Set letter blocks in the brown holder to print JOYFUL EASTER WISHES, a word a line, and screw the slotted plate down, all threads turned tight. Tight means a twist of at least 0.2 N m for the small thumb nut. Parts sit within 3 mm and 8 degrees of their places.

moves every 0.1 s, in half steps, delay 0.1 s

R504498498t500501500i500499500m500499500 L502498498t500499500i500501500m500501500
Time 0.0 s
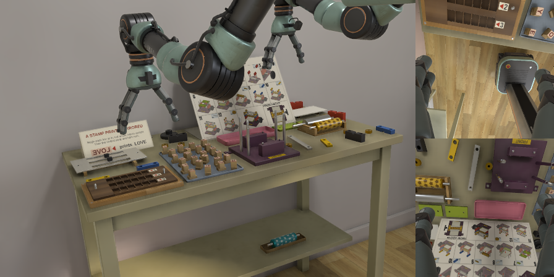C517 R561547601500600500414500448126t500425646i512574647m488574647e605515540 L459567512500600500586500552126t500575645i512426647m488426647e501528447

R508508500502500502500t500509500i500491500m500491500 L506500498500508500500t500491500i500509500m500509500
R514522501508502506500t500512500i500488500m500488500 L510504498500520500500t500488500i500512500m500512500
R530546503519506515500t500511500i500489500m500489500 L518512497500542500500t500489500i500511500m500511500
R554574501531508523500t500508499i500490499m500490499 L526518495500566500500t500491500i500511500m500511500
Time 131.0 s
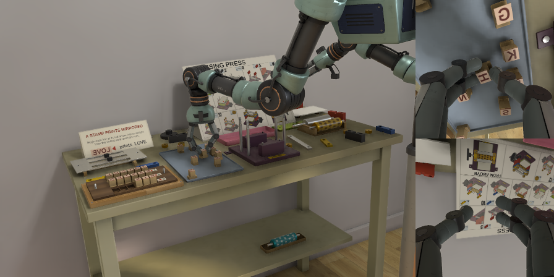C517 R586568645443558559428499431029t500476646i512522647m488522647e673561559 L490607577500600500600500504009t500513645i512489646m488486647e545557520

L485434481500486500500t500492497i500505498m500508497
L462448456500468502500i500503499
L441474429498450502500t500494498
L424492410498436502500m500509497
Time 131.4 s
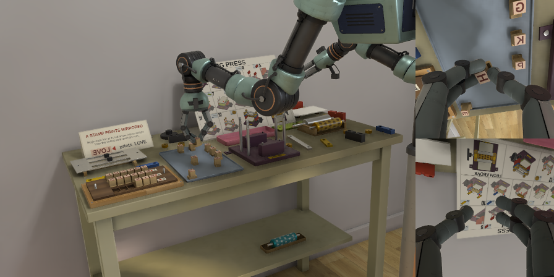C517 R586568645443558559428499431029t500476646i512522647m488522647e673561559 L482597568499600499596501527005t500512644i512493644m488485647e538556514

L413496398498428504500
L411498394496426502500
L411498396496424502500
L409498396496422502500
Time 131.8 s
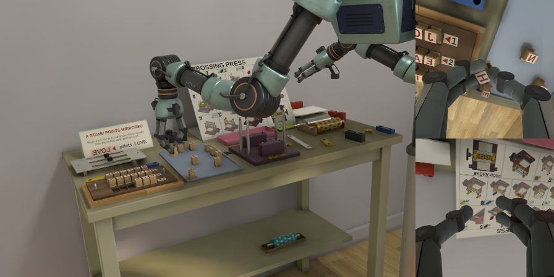C517 R586568645443558559428499431029t500476646i512522647m488522647e673561559 L462597546499600496568504573005t500512645i512493644m488485647e523551497

L411498396496424502500
L415502402496428502500
L421506408496432502500
L445514433496450500500
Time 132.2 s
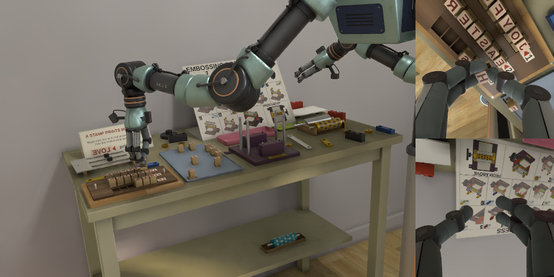C517 R586568645443558559428499431029t500476646i512522647m488522647e673561559 L444598524501600493520506598005t500512645i512493644m488485647e512542488

L466518458498470500500
L487512483498486502500
L500502496
hold
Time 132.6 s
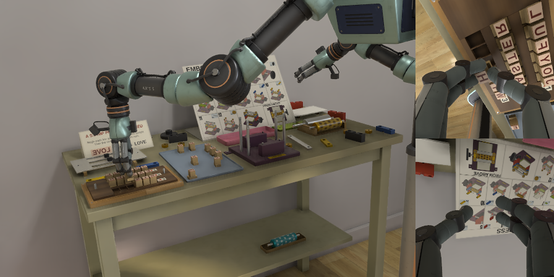C517 R586568645443558559428499431029t500476646i512522647m488522647e673561559 L439601519502600492505508600005t500512645i512493644m488485647e509539488

hold
hold
hold
L502498502
L504496504
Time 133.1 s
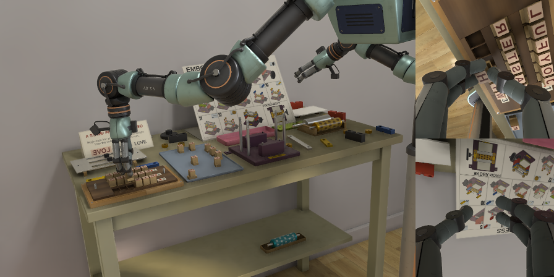C517 R586568645443558559428499431029t500476646i512522647m488522647e673561559 L439601519502600492506508600005t500512645i512493644m488485647e509540488

L504496502m500510496
hold
hold
L502508500502500498500
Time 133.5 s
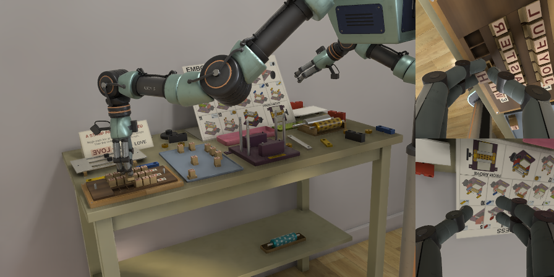C517 R586568645443558559428499431029t500476646i512522647m488522647e673561559 L439601519502600492506508600005t500512645i512494644m488486647e509540488

L502518500504500496500
L502520500
L502520498
L502518498
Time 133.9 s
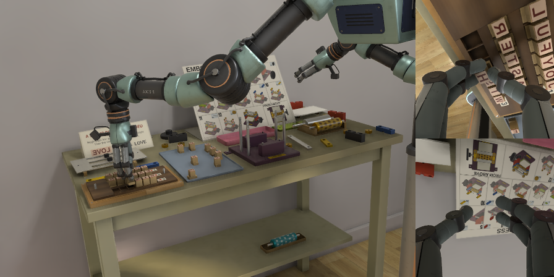C517 R586568645443558559428499431029t500476646i512522647m488522647e673561559 L439606519504600494506506600005t500512645i512494644m488486647e509539490

L502512500
L502510500
L504510500
hold
